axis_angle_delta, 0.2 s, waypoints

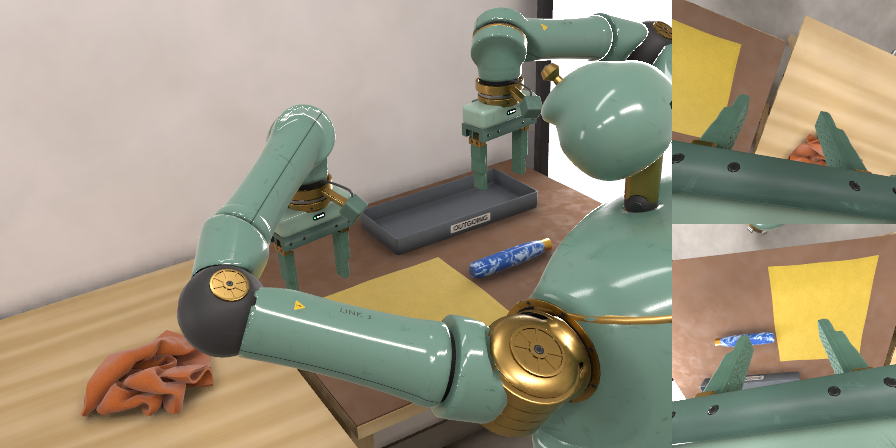R 407 -108 1136, 0 0 -100, 11 99 0, 70. L 449 231 1086, 0 0 -100, 11 99 0, 72. Base. Camera -314 772 1653, 71 -54 -46, -64 -76 -10

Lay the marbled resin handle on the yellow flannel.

right position: 1.2 -1.4 -1.9; rotation: 0.00 0.00 -1.00 9.5; gripper: 7.0
left position: 0.1 -0.3 -1.3; rotation: 0.00 0.00 -1.00 9.5; gripper: 4.0
base: 0.0 0.0 0.0
